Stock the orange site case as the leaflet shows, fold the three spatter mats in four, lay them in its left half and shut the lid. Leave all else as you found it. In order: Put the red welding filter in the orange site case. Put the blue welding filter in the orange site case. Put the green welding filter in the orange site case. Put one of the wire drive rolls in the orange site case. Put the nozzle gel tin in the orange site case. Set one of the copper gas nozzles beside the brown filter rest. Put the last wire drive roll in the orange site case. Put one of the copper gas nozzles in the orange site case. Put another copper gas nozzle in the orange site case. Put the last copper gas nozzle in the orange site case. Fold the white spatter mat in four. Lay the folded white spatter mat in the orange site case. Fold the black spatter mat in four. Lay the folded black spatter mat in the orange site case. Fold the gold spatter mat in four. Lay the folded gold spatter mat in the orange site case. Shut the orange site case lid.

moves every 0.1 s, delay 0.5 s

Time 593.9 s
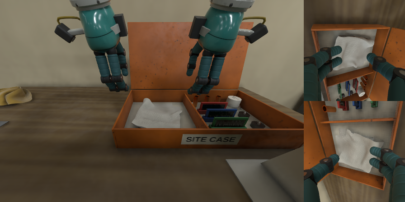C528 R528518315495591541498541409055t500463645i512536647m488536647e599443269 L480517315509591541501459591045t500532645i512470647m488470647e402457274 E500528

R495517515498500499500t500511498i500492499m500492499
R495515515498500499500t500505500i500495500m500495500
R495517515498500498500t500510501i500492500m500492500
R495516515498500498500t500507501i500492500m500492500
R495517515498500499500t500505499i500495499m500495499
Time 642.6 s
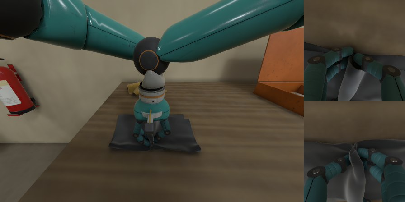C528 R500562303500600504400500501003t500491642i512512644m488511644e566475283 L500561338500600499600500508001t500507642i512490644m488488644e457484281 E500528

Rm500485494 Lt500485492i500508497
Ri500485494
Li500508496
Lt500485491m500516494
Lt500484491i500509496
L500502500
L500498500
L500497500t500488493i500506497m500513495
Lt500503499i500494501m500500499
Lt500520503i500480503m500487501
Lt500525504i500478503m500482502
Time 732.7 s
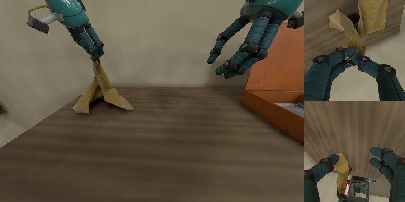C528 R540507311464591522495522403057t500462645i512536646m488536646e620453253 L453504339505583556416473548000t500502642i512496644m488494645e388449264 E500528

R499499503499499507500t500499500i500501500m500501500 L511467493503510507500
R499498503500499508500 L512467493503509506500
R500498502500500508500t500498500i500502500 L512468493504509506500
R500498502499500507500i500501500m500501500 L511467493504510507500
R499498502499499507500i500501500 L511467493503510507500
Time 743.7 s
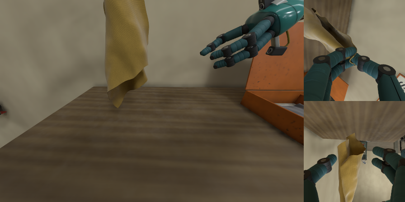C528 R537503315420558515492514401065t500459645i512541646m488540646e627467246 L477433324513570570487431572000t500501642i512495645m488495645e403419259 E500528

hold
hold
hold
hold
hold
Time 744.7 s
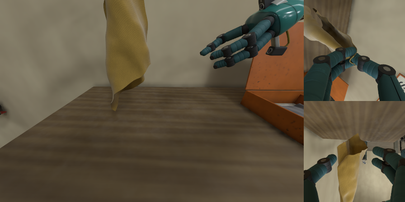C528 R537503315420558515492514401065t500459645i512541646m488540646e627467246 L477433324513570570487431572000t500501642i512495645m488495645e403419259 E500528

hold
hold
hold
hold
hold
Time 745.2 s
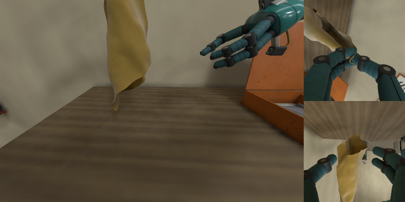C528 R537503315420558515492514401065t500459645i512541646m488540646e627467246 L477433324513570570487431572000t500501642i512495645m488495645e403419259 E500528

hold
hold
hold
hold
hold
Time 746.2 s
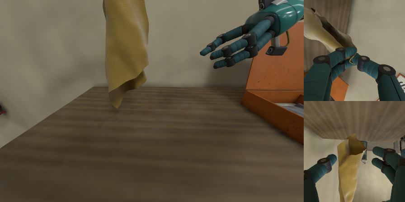C528 R537503315420558515492514401065t500459645i512541646m488540646e627467246 L477433324513570570487431572000t500501642i512495645m488495645e403419259 E500528

hold
hold
hold
L500500500500502500500
L500500499500505500500
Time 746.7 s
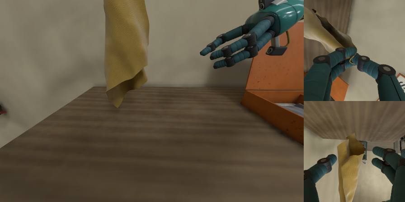C528 R537503315420558515492514401065t500459645i512541646m488540646e627467246 L477433324513570570487431572000t500501642i512495645m488495645e403419259 E500528

L500500499500507500500
L500499499500509500500
L501499499500510500500
L500500500500510500500
L501500500500511500500
L500499499500511500500e492504497
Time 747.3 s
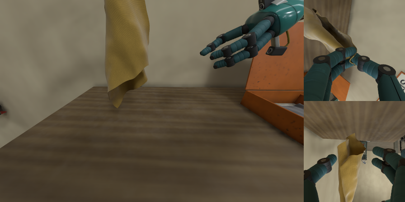C528 R537503315420558515492514401065t500459645i512541646m488540646e627467246 L477433324516570569491431572000t500501642i512495645m488495645e402419259 E500528

L500499499500510500500
L501499499500510499500
L501500499500510499500
L500500500501510500500
L500500500501510500500
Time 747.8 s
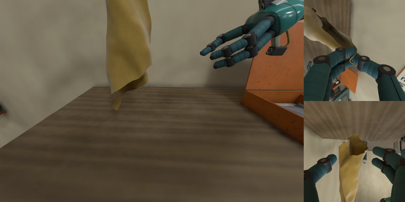C528 R537503315420558515492514401065t500459645i512541646m488540646e627467246 L478433323528571565503432573000t500501642i512495645m488495645e398422258 E500528

L501499499500510500500
L501500500500510500500
L501500500500511500500
L501500500500510500500
L501500499500510500500
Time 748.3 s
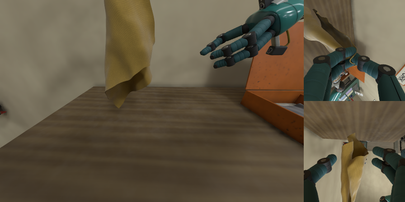C528 R537502315420558515492514401065t500459645i512541646m488540646e627467246 L478432323541570558518431570000t500501642i512495645m488495645e395425258 E500528

L501499499500510500500i500517491
L501500500500510500500
L501500500500510500500
L501500500500511500500
L501500500500510500500
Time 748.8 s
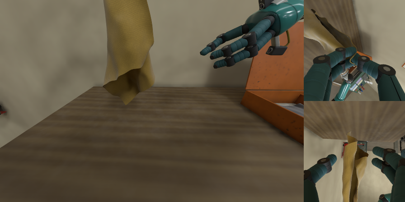C528 R537503315420558515492514401065t500459645i512541646m488540646e627467246 L479432322551571549531431566000t500501642i512495645m488495645e394428259 E500528

L501500499500510499500
L501500499500509500500
L500500500500507500500
L501499500500506500500
L500500500500504500500
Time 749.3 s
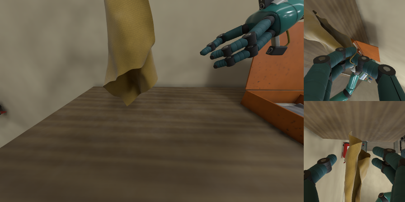C528 R537503315420558515492514401065t500459645i512541646m488540646e627467246 L480432322559571539542432560000t500501642i512495645m488495645e394431261 E500528

hold
hold
hold
hold
hold
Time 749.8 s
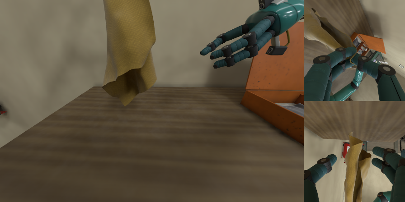C528 R537503315420558515492514401065t500459645i512541646m488540646e627467246 L481432321564571529551432552000t500501642i512495645m488495645e396433263 E500528

hold
hold
hold
hold
hold
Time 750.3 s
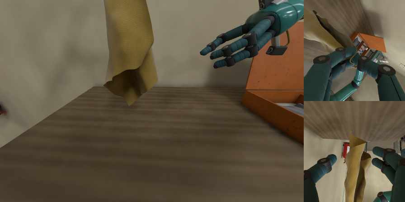C528 R537503315420558515492514401065t500459645i512541646m488540646e627467246 L480433321564571529551432552000t500501642i512495645m488495645e396434263 E500528

hold
hold
hold
hold
hold
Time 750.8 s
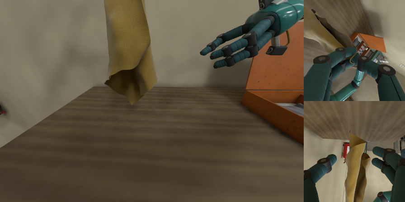C528 R537503315420558515492514401065t500459645i512541646m488540646e627467246 L480433321564571529551432552000t500501642i512495645m488495645e396434263 E500528

hold
hold
hold
hold
hold
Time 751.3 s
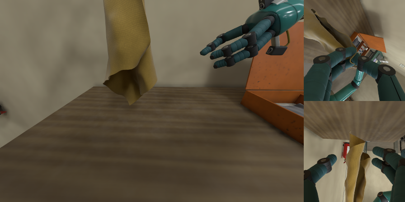C528 R537503315420558515492514401065t500459645i512541646m488540646e627467246 L480433321564571529551432552000t500501642i512495645m488495645e396434263 E500528

hold
hold
hold
hold
hold
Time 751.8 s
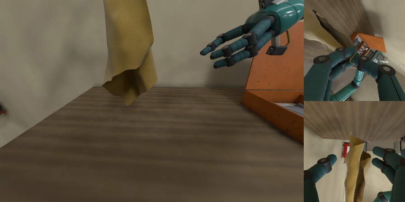C528 R537503315420558515492514401065t500459645i512541646m488540646e627467246 L480433321564571529551432552000t500501642i512495645m488495645e396434263 E500528

hold
hold
hold
hold
hold
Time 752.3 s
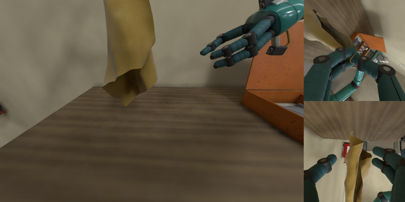C528 R537503315420558515492514401065t500459645i512541646m488540646e627467246 L480433321564571529551432552000t500501642i512495645m488495645e396434263 E500528

hold
hold
hold
hold
hold
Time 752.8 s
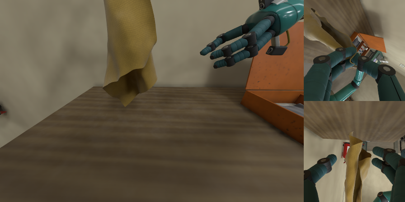C528 R537503315420558515492514401065t500459645i512541646m488540646e627467246 L480433321564571529551432552000t500501642i512495645m488495645e396434263 E500528

hold
hold
hold
hold
hold
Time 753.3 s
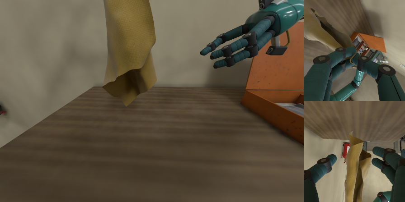C528 R537503315420558515492514401065t500459645i512541646m488540646e627467246 L480433321564571529551432552000t500501642i512495645m488495645e396434263 E500528

hold
hold
hold
hold
hold
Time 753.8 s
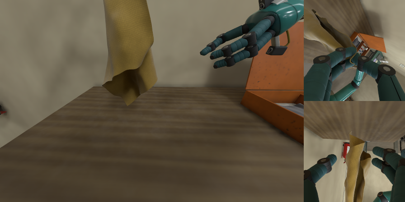C528 R537503315420558515492514401065t500459645i512541646m488540646e627467246 L480433321564571529551432552000t500501642i512495645m488495645e396434263 E500528

hold
hold
hold
hold
hold
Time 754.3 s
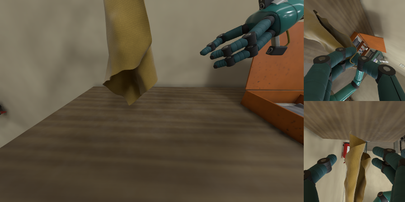C528 R537503315420558515492514401065t500459645i512541646m488540646e627467246 L480433321564571529551432552000t500501642i512495645m488495645e396434263 E500528

hold
hold
hold
hold
hold
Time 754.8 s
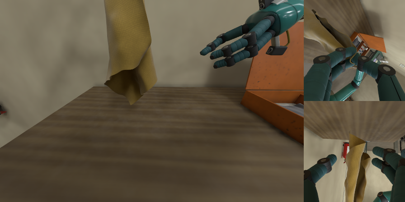C528 R537503315420558515492514401065t500459645i512541646m488540646e627467246 L480433321564571529551432552000t500501642i512495645m488495645e396434263 E500528

hold
hold
hold
hold
hold
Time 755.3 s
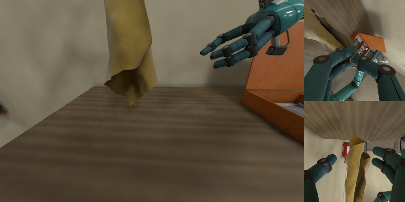C528 R537503315420558515492514401065t500459645i512541646m488540646e627467246 L480433321564571529551432552000t500501642i512495645m488495645e396434263 E500528

hold
hold
hold
hold
hold
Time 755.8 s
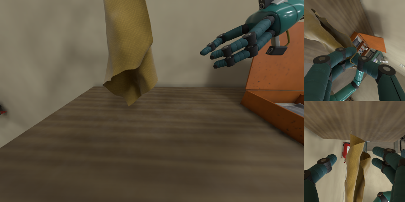C528 R537503315420558515492514401065t500459645i512541646m488540646e627467246 L480433321564571529551432552000t500501642i512495645m488495645e396434263 E500528

hold
hold
hold
hold
hold
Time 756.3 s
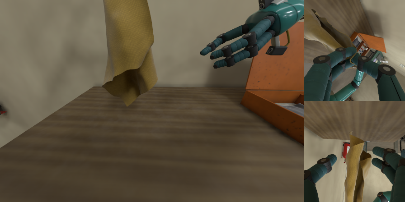C528 R537503315420558515492514401065t500459645i512541646m488540646e627467246 L480433321564571529551432552000t500501642i512495645m488495645e396434263 E500528

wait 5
R496496499499500500500t500501500i500499500m500499500
R491493498499500501500t500504500i500496500m500496500
R486489496498500501500t500507500i500495500m500495500
R484486495497500501500t500503500i500497500m500497500
R482484494497500501500t500501500
R482484494498500502500t500508499i500493499m500493499e495491506
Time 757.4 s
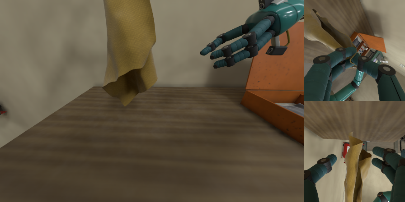C528 R537503315420558515492514401065t500459645i512541646m488540646e627467246 L480433321564571529551432552000t500501642i512495645m488495645e396434263 E500528

R482484494498500502500t500503500i500497500m500497500
R482484494497499501500t500504500i500495500m500496500
R481485494497499501500t500504501i500496501m500496501
R482485495497500502500
R482485495497500502500t500504500i500496500m500496500 L500499500
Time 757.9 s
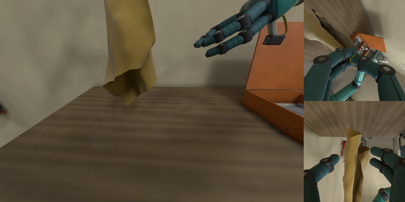C528 R530496313419557513491510401056t500463645i512537646m488537646e625465249 L480433321564571529551432552000t500501642i512495645m488495645e396434263 E500528

R482484494497500501500t500505500i500495500m500495500
R481486495498500501500t500505500i500495500m500495500
R480489496498500501500t500505500i500495500m500495500e491493509
R480494497498500501500i500495500m500495500e490494510
R479499498t500506498i500495499m500496499e489497511
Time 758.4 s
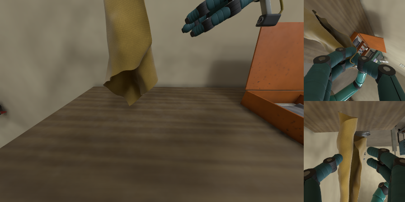C528 R520488310417555510491505400042t500470645i512530647m488530647e622462253 L480433321564571529551432552000t500501642i512495645m488495645e396434263 E500528

R477504499t500512496i500491497m500491497e487500513
R477505501t500502500i500498500m500498500e486500513
R480506501t500496502i500502501m500501501e487501512
R483505501e489501510
R487504500i500502501e491500508
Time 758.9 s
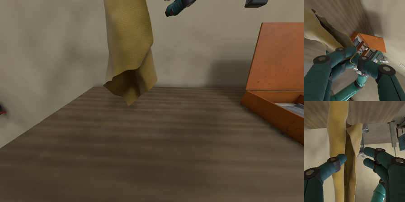C528 R511482308416554508491501400030t500477645i512524647m488524647e617458258 L480433321564571529551432552000t500501642i512495645m488495645e396434263 E500528

R491502500e494499505
R495502500e496500503
Re498500501
hold
hold
